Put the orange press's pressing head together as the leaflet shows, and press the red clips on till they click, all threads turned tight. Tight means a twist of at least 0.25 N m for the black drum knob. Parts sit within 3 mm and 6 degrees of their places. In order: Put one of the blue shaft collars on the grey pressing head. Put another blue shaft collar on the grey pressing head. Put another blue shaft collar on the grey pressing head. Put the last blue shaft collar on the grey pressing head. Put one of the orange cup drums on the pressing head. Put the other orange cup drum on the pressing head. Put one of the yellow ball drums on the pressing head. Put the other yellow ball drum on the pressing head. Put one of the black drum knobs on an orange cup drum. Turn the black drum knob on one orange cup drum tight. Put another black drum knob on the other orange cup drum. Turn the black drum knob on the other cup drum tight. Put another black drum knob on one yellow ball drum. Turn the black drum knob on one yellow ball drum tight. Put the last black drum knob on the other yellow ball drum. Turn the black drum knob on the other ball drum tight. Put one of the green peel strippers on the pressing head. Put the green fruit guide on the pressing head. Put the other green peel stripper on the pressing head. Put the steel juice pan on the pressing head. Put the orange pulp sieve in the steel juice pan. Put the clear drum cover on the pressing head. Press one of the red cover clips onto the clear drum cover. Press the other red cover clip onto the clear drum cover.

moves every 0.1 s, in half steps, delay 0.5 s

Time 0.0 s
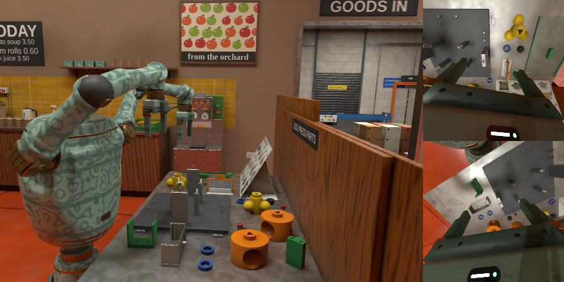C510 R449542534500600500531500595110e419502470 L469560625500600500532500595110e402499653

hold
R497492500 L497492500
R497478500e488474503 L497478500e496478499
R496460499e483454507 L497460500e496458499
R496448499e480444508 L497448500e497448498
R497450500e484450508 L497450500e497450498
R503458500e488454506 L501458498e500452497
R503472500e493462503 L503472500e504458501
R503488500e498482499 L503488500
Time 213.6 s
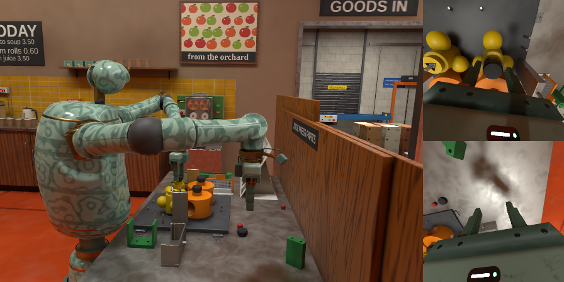C510 R529581459500600500492500400054e465527426 L465603590500600500512500599053e439517651

L498500499500386500500
L498500499501388498500
L498500499501386498500
L500500500500386497500
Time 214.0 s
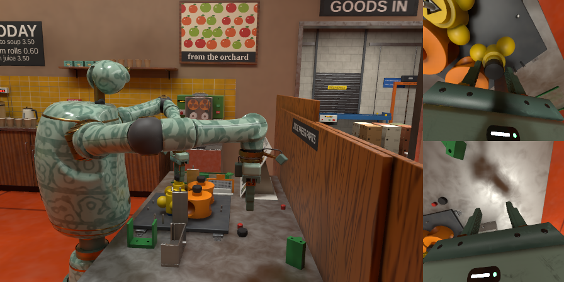C510 R529581459500600500492500400054e465527426 L465603590500600500435500576053e439521652

L499500502500388497500
L497498500500388500500
L498498499500388500500
L498500499501386498500e499518504
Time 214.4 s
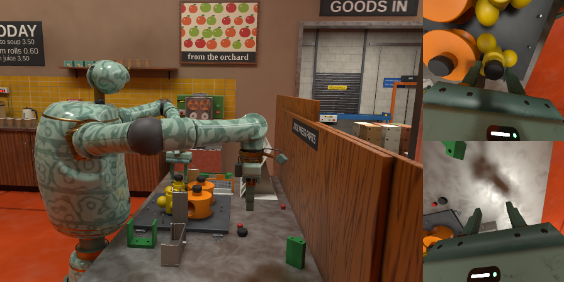C510 R529581459500600500492500400054e465527426 L465603590500600501400500504053e439525654

L498500499501386498500
L498500499500386500500
L500500500500386500500
L499500502501386498500
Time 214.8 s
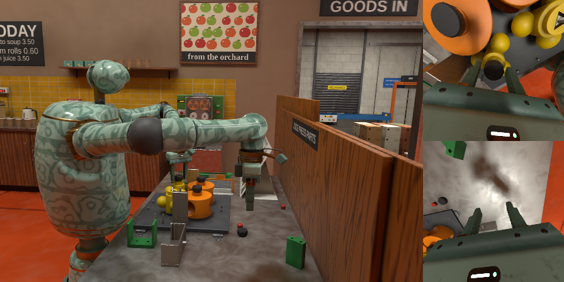C510 R529581459500600500492500400054e465527426 L465603590500600500429500429053e439530655

L499500502501388498500
L498500499501388498500e499518502
L498500499500388500500
L498500499500388500500
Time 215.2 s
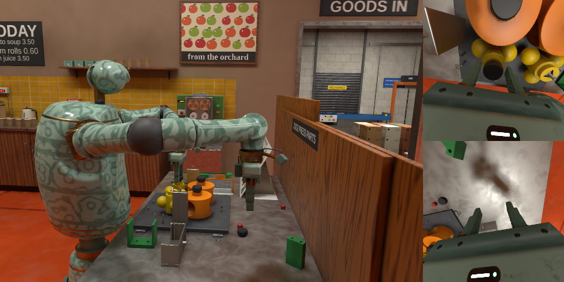C510 R529581459500600500492500400054e465527426 L465603590500600500505500400053e438535656

L497500500502386501500
L498500499503386500500
L498500499501386498500
L498500499501394498500
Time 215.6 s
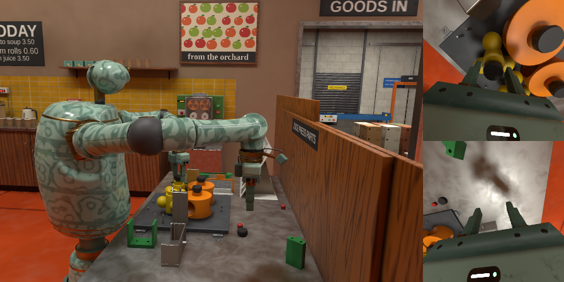C510 R529581459500600500492500400054e465527426 L465603590500600500576500435053e438540657

L499498502500434500500
L500498500500476500500
L500500500500496500500
hold
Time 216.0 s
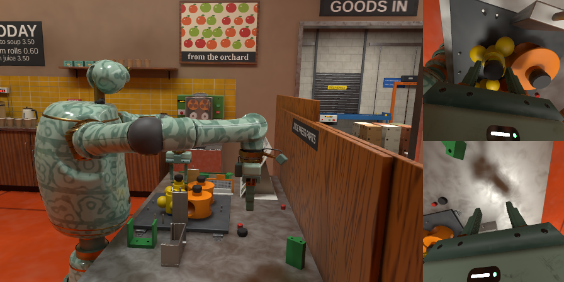C510 R529581459500600500492500400054e465527426 L465603590500600500599500513053e437546657

L498500499500508500460
L497500500500546500460
L499498502500588500460e503468502
L499498502499610502490
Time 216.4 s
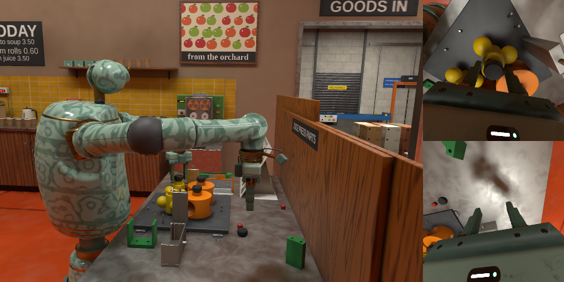C510 R529581459500600500492500400054e465527426 L465603590500600500586500551053e437548657

L499498502499614502490
L499498502499614502490
L500498500499614502500
L502498501499614502500
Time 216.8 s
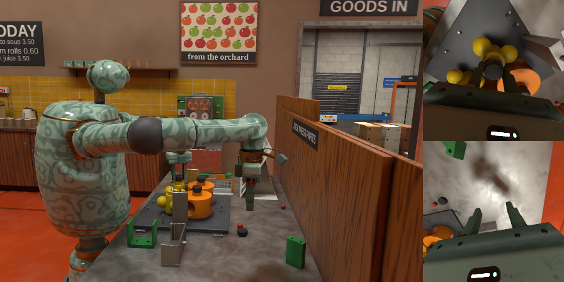C510 R529581459500600500492500400054e465527426 L465603590500600500595500531039e437545657

L502498501499614502500
L502498501500614500500
L502498501500614500500
L502498501500612500500e504468491
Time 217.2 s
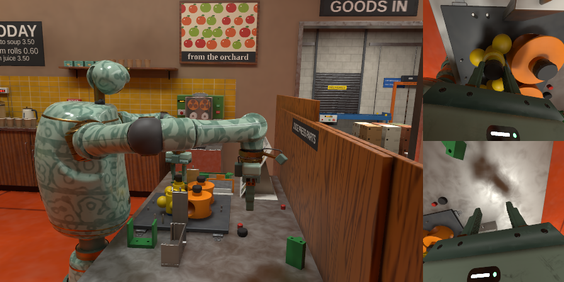C510 R529581459500600500492500400054e465527426 L465603590500600500587500451039e438540657

L503498500500612500500
L503498500500612500500
L503498500500614500500
L503498500499614502500
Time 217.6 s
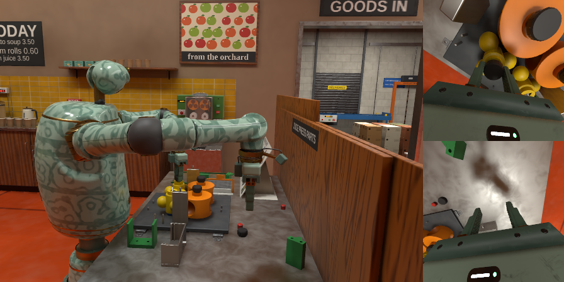C510 R529581459500600500492500400054e465527426 L464603590500600500523500403039e438535656

L503498500499614502500
L503498500499614502500
L501498498499614502500
L501498498500614503500
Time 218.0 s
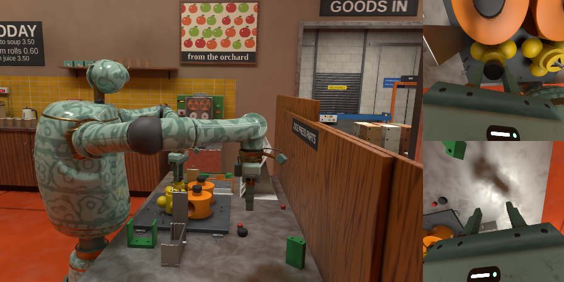C510 R529581459500600500492500400054e465527426 L464603590500600500445500416039e439530655

L501498498500614503500
L501498498500614503500
L501496498500614503500
L500496500500612503500e503474485
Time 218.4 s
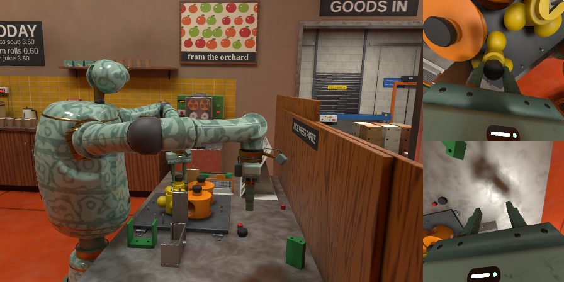C510 R529581459500600500492500400054e465526426 L464603590501600500401501484039e439526654

L500496500500612503500
L500496500502614501500
L500496500502614501500
L500496500502612501500
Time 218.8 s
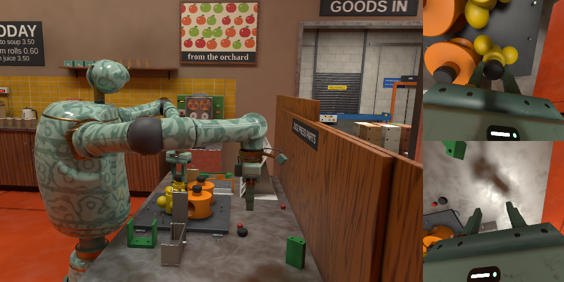C510 R529581459500600500492500400054e465526426 L465603590501600500421501562039e439522653

L502496501502606501500
L502496501502568501500
L500496503502526501500
hold
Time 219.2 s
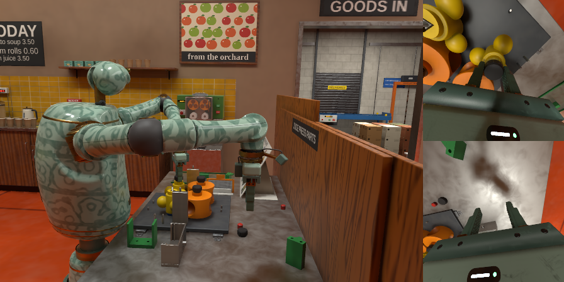C510 R529581459500600500492500400054e465527426 L465603590500600499492501600039e439518651

L500496503501500498500
hold
hold
L500496503501454498514
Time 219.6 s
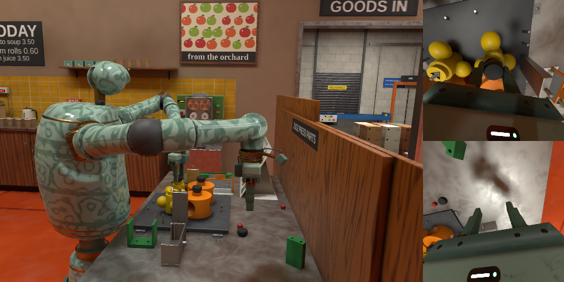C510 R529581459500600500492500400054e465527426 L465604590500600500550500587039e440516650

L500496503501410498500
L499498502501390498500e500512507
L498500499500388500500
L498500499500388500500
L498502499500388500500
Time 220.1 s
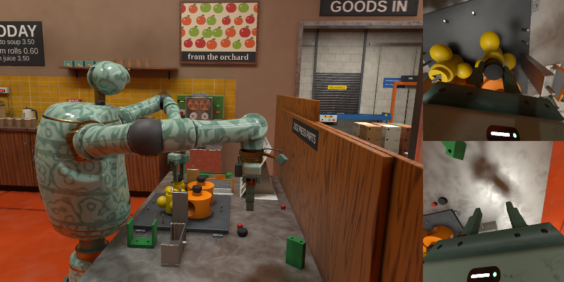C510 R529581459500600500492500400054e465527426 L465603590500600500541500591053e440516650

L500500500501388498500
L500498500501390498500e500512503
L497500500501390498500
L498500499501388498500
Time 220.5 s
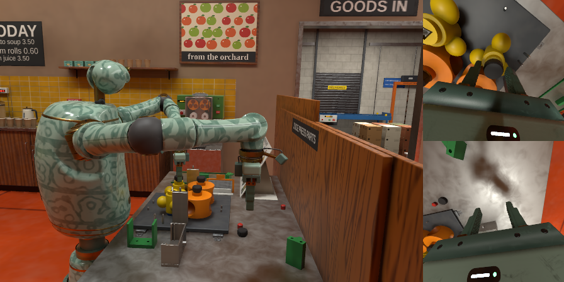C510 R529581459500600500492500400054e465527426 L465603590500600500462500593053e439519652

L498500499498388499500
L500498500498390499500
L499500502501390498500
L500500500501388498500
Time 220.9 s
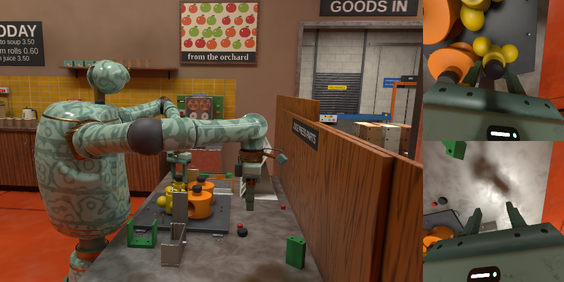C510 R529581459500600500492500400054e465527426 L465603590500600500407500537053e439523653

L498500499500388500500
L497500500500390500500e499516502
L497500500501390498500
L498498499501388498500
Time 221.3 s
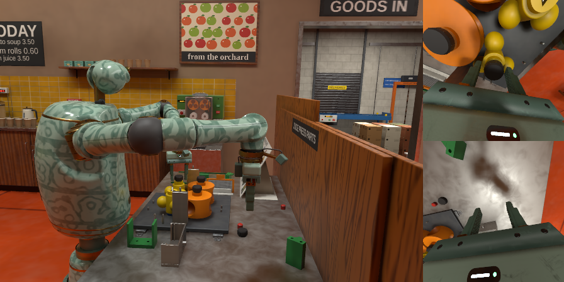C510 R529581459500600500492500400054e465527426 L465603590500600500409500458053e439527654

L498500499500388500500
L500500500501390498500
L500500500501390498500
L498498499500396500500
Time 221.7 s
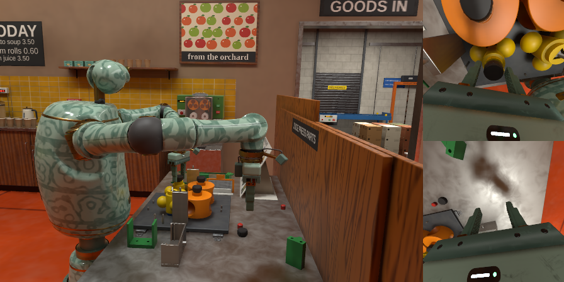C510 R529581459500600500492500400054e465526426 L465603590500600500468500405053e438531656

L497500500500434500500
L499500502500474500500
hold
hold
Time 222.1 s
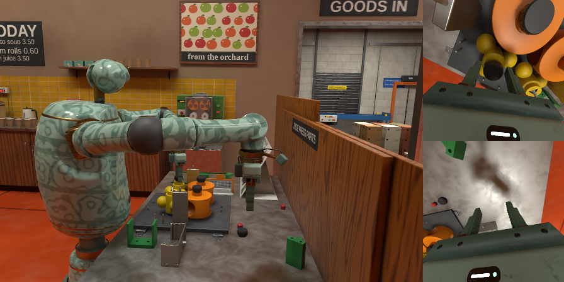C510 R529581459500600500492500400054e465526426 L465603590500600500547500412053e438537656

L498500499500546500460
L498500499500590500460
L500498500500608500460e505468496
L500498500500606500490
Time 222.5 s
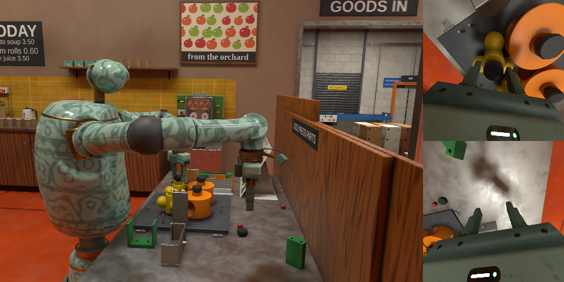C510 R529581459500600500492500400054e465526426 L465603590500600500571500430053e437539657

L500498500500608500490
L500498500499608502490
L500498500499608502500
L500498500499610502500
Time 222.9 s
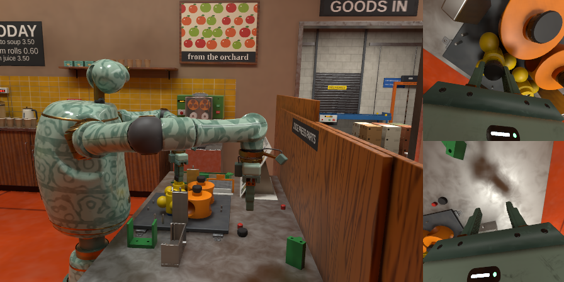C510 R529581459500600500492500400054e465527426 L465603590500600500528500404037e438535656

L500498500499608502500
L500498500499608502500
L500498500499608502500e502472494
L500498500499608502500
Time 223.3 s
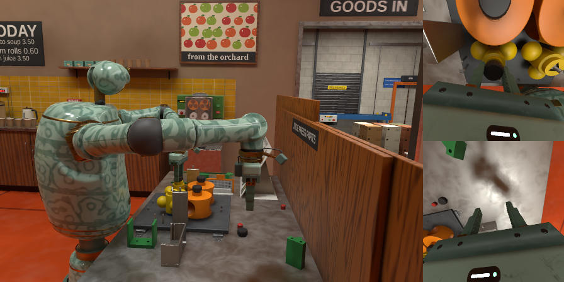C510 R529581459500600500492500400054e465527426 L465603590500600500452500413037e439531655

L502498501500608503500
L502498501500608503500
L502498501500608503500
L502496501500602503500
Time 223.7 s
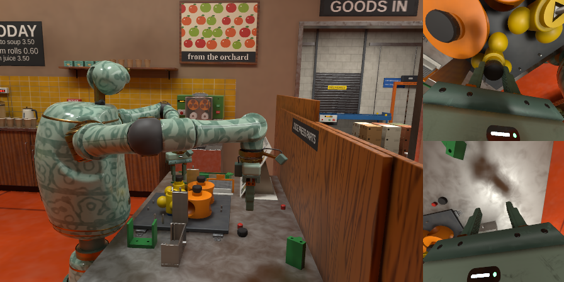C510 R529581459500600500492500400054e465527426 L465603590501600500404501473037e439526654

L502496501500566503500
hold
L502496501502504501500
hold
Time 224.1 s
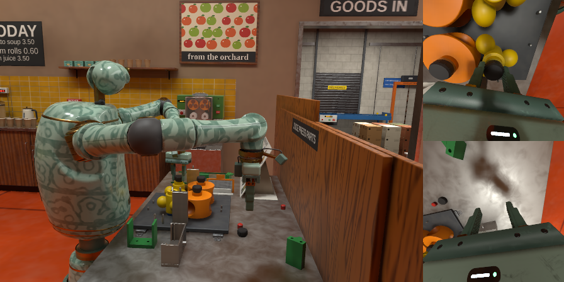C510 R529581459500600500492500400054e465527426 L464604590501600500413501549037e439522653

L502496501502506501500
L502496501502544501500
L502496501502588501500
L502496501502610501500
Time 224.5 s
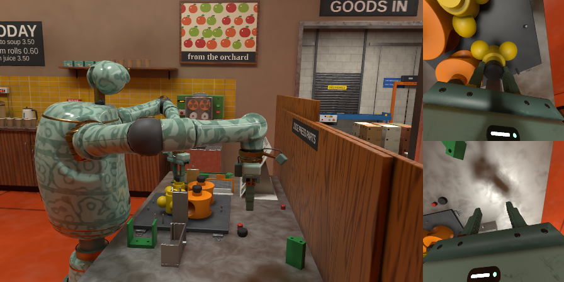C510 R529581459500600500492500400054e465527426 L464604590501600499431501572037e439521653

L502496501502614501500
L502496501502614501500e505472484
L503496502503606500500
L503496502503568500500
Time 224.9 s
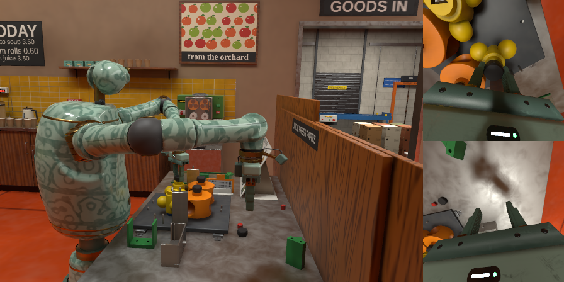C510 R529581459500600500492500400054e465527426 L464604590501600499457501590037e439520652

L503496502503526500500
hold
hold
L502496501503456500516
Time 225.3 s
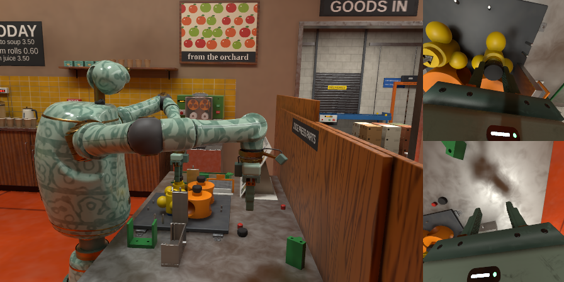C510 R529581459500600500492500400054e465527426 L464604590500600499536501593037e440516650

L502496501503412500500
L500498500503394500500
L500500500501392498500
L500500500501394498500
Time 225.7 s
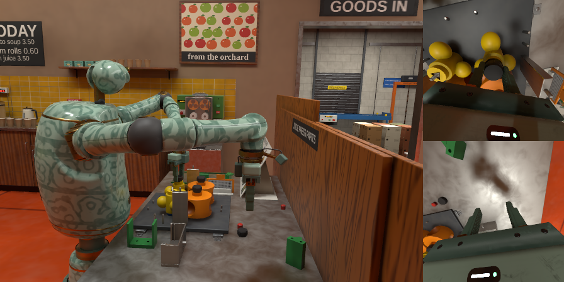C510 R529581459500600500492500400054e465527426 L464604590500600499547501588037e440515650

L497500500500394500500
L497498500500394500500
L498500499501392498500
L500500500501392498500
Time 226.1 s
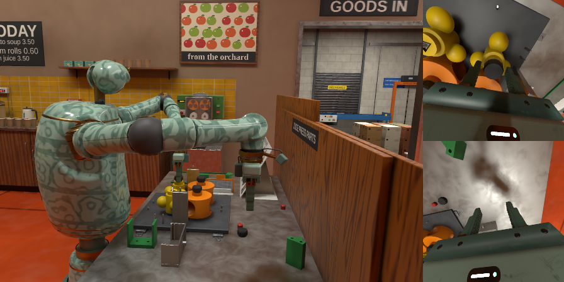C510 R529581459500600500492500400054e465527426 L465603590500600500479500598053e440518651

L500500500500392497500
L497500500498394499500
L497500500500394500500e498514506
L498500499500394500500
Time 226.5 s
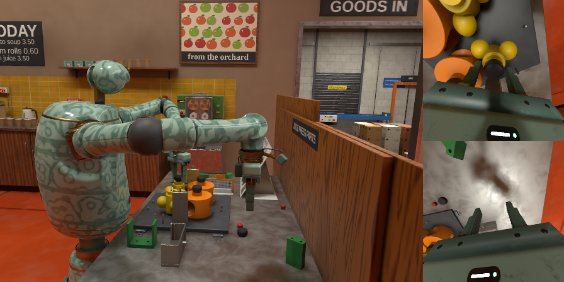C510 R529581459500600500492500400054e465527426 L465603590500600500417499555053e440522652

L501498498501392498500
L500498500501392498500
L497500500501394498500
L497500500500394500500
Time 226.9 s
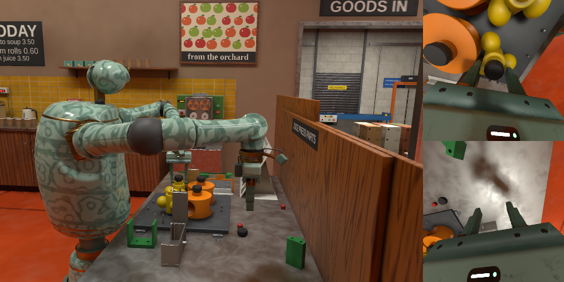C510 R529581459500600500492500400054e465527426 L465603590500600500402500481053e439526654

L498500499500394500500
L500500500501394498500
L498500499501394498500
L497500500500394500500e498516503
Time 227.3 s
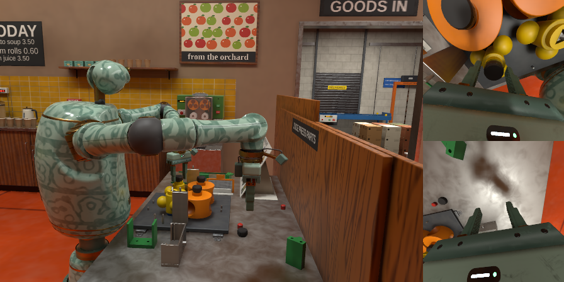C510 R529581459500600500492500400054e465527426 L465603590500600500444500417053e439530655

L497500500500392500500
L500500500501392498500
L498500499503394500500
L498500499500394500500
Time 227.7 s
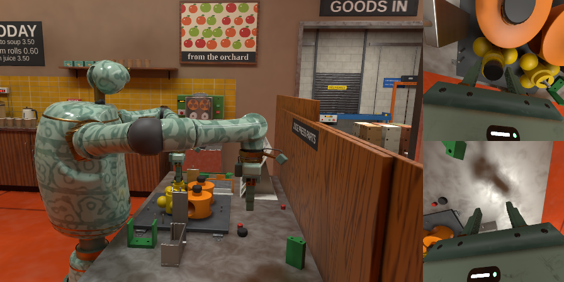C510 R529581459500600500492500400054e465527426 L465603590500600500518500402053e438535656

L498498499500394500500
L500498500501394498500
L500500500501400498500
L498500499500436500500
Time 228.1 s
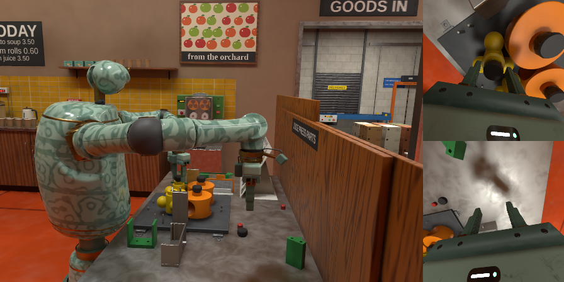C510 R529581459500600500492500400054e465527426 L465603590500600500582500443053e438539657

L498500499500476500500
hold
hold
L499498502500546500460
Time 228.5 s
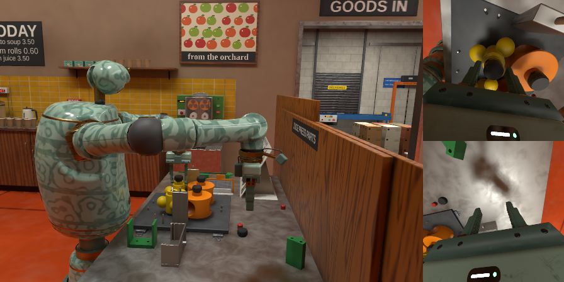C510 R529581459500600500492500400054e465527426 L465603590500600500599500515053e437545657

L499498502499592502460
L500500500499614502460e504466498
L500500500499614502490
L500500500499614502490
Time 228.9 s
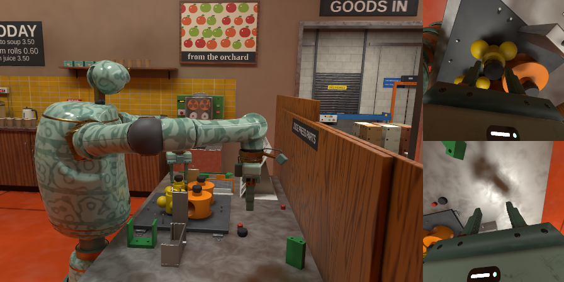C510 R529581459500600500492500400054e465527426 L465603590500600500597500526053e437546657

L500498500500616500490
L500498500500618500490
L500498500499618502490
L500498500499618502500
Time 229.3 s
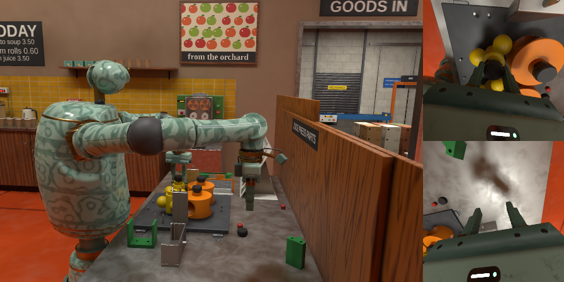C510 R529581459500600500492500400054e465527426 L465603590500600500589500455040e438540657

L500498500502618501500
L502498501500620500500e504466491
L500498500499620502500
L499498502500618500500
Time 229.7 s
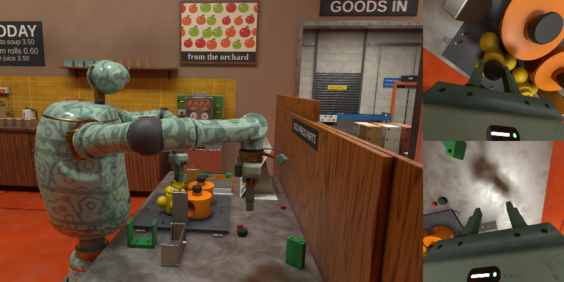C510 R529581459500600500492500400054e465527426 L465603590500600499528499404040e438536657

L499498502500618500500
L499498502500618500500
L502498501500620500500
L502498501499620502500
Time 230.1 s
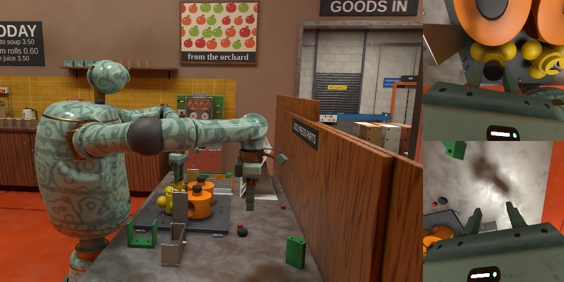C510 R529581459500600500492500400054e465527426 L465603590500600500448500415040e439530655

L502498501499620502500
L502498501500618500500
L502500501500612500500
L502500501499574502500
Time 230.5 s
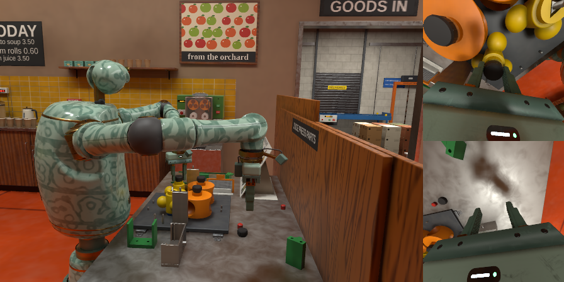C510 R529581459500600500492500400054e465527426 L465603590500600500402500480040e439526654

hold
hold
hold
L498498499500536500500
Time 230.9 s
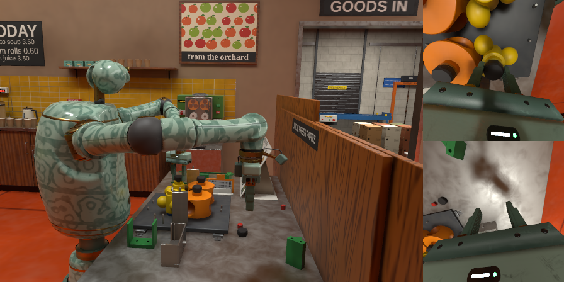C510 R529581459500600500492500400054e465527426 L465604590500600500419500558040e439522652

L498498499500564500500
L498498499500552500500
hold
L500498500500508500500
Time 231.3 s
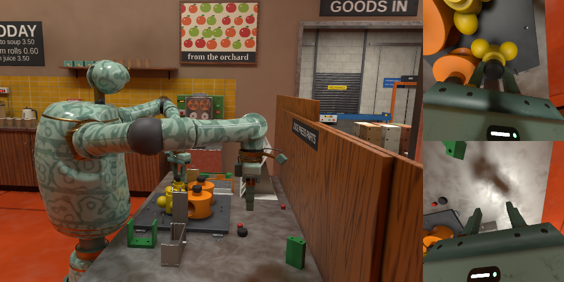C510 R529581459500600500492500400054e465527426 L465604590500600500426500567038e439521653

hold
hold
L500498500500504500515
hold
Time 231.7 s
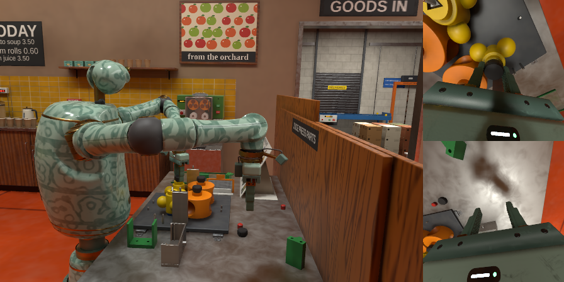C510 R529581459500600500492500400054e465527426 L465604590500600500449500586038e439520652

hold
hold
R499502504 L498496499
R501514523500492500500 L499478502
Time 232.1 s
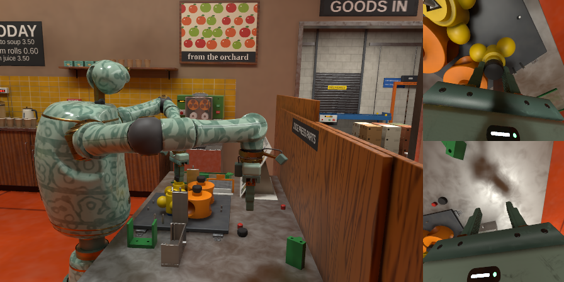C510 R529581459500600500492500400054e465527426 L465603590500600500450500586054e439520652

R502528546500484500503 L503456507e483468503
R502544568500478500500 L510438527e467464515
R503556584500472500500 L519432548e453470528
R505560592500470500500 L526444570e447480533
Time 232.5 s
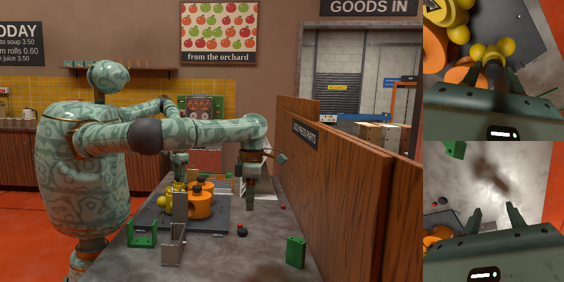C510 R529581459500600500492500400054e465527426 L465603590500600500451500587053e439520652

R505560592500470500500 L531462584
R506558591501470498500 L534470589
R505560592501468498503 L534474589
R504560590500470500500 L533476588
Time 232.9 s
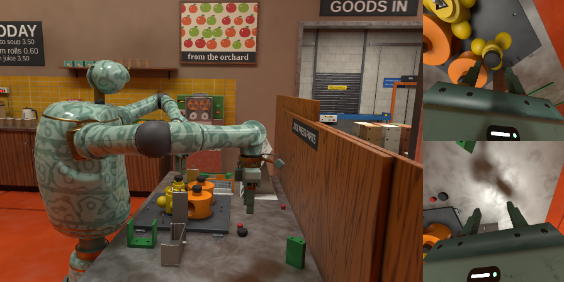C510 R530590472500600500507500400057e470530432 L467592595500600500451500587053e433514655

R503560591500470500503 L532478582e474512518
R506560591501470498500 L525482565e486514512
R505560592501470498500 L517488545
R504558590500470500500 L508494523
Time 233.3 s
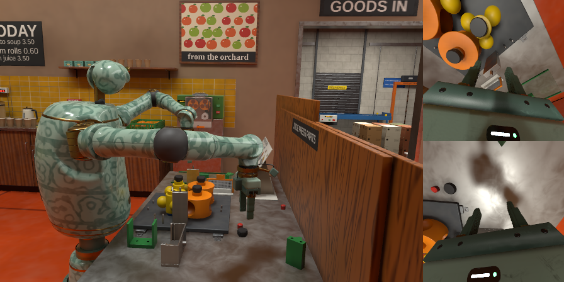C510 R531602492500600500529500404058e478536444 L474585613500600499451501587053e422513662

R503554584500470500500
R504542567501476498500
R502530546501484498503 L498498499
R499514522
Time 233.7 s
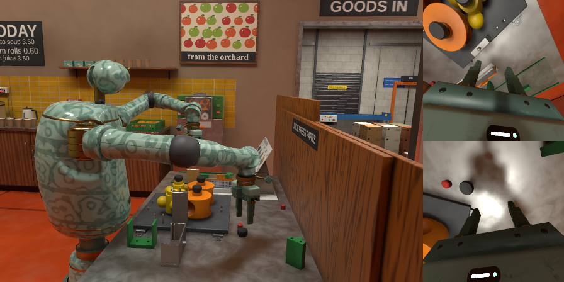C510 R532615511500600500549500413061e484543460 L480581627500600499451500587053e418515664

R500504507
hold
hold
hold
